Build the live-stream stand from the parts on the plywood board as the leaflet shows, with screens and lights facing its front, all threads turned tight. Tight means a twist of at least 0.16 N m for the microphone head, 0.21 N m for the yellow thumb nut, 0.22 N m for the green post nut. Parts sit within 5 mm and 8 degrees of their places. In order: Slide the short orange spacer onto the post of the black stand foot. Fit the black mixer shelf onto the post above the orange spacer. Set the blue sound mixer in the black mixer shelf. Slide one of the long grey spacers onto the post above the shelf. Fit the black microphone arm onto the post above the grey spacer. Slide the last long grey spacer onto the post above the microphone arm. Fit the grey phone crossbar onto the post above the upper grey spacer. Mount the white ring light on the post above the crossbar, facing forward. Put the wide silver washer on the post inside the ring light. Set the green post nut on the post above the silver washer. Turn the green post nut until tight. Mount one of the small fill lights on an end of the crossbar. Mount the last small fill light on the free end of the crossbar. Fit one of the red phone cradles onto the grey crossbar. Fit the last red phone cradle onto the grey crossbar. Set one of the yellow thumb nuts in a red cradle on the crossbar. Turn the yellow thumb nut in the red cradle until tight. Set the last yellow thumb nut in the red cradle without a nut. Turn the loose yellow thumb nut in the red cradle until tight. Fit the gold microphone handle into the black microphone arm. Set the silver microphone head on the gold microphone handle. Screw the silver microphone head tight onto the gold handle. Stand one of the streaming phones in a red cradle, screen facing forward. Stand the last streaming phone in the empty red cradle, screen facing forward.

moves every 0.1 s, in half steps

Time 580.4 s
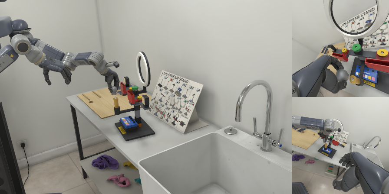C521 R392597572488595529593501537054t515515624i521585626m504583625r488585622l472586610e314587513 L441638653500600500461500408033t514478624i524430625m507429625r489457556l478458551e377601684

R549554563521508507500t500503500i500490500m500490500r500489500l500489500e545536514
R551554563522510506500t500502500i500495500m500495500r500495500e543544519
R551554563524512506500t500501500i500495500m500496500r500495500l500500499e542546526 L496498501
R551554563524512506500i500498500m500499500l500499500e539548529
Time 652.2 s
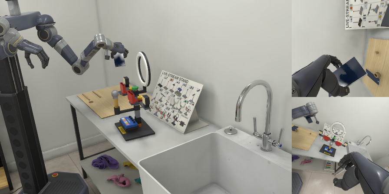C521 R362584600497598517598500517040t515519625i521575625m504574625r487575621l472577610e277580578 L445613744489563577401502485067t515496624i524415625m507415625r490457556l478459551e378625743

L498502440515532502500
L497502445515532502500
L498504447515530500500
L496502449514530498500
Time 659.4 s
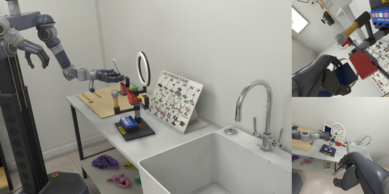C521 R362583600497598517598500517040t515519625i521575625m504574625r487575621l472577610e277580578 L451625673596498529471499596067t520497625i524415625m507416625r490457556l478459551e357637751

L497452503
L497460503
L499472502t497488500
L499484502
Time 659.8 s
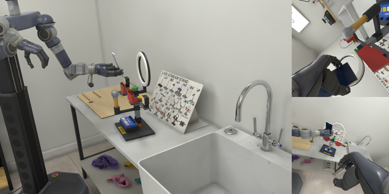C521 R361583600497598517598500517040t515519625i521575625m504574625r487575621l472577610e277580578 L451617673596498529471499596067t518496625i524414625m507415625r490457556l478459551e360636750

L499492502
hold
hold
L499508504499500504500
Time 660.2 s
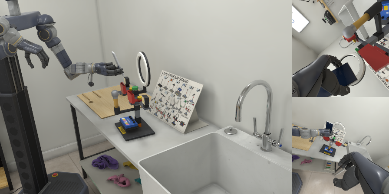C521 R362583600497598517598500517040t515519625i521575625m504574625r487575621l472577610e277580578 L451616673596498529471499596067t517496625i524415625m507415625r490457556l478459551e361635750

L499516504499500511500
L501518504498500515500
L501516504497500518500t498488500
L501516504497500518500
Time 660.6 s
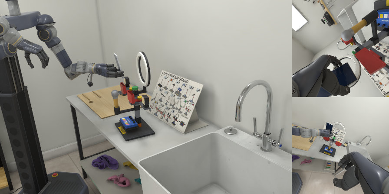C521 R362583600497598517598500517040t515519625i521575625m504574625r487575621l472577610e277580578 L451620674595508529471498596067t516496625i524415625m507415625r490457556l478459551e361635750

L501516502497500518500
L501516504497500518500
L499516504497500518500
L499518504498500515500
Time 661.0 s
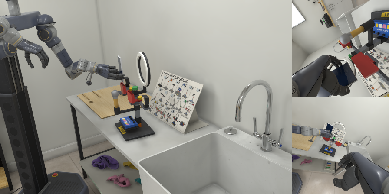C521 R362583600497598517598500517040t515519625i521575625m504574625r487575621l472577610e277580578 L452625674593522529471496596067t516496625i524415625m507415625r490457556l478459551e363634750

L499516502499500511500
L499508502
hold
hold
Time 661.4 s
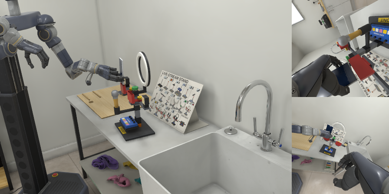C521 R362583600497598517598500517040t515519625i521575625m504574625r487575621l472577610e277580578 L452628674592526529472495596067t515496625i524415625m507415625r490457556l478459551e364634749

L499500502499500498500
L499504502500502494500
L497504503500502492500
L497504503500502494500t498488500i500507500
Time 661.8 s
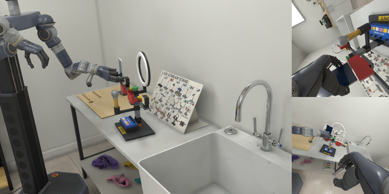C521 R362583600497598517598500517040t515519625i521575625m504574625r487575621l472577610e277580578 L452629674593523528472496596067t515496625i524415625m507415625r490457556l478459551e362635750

L497500503499502496500
L499498502
L499498502
hold
hold
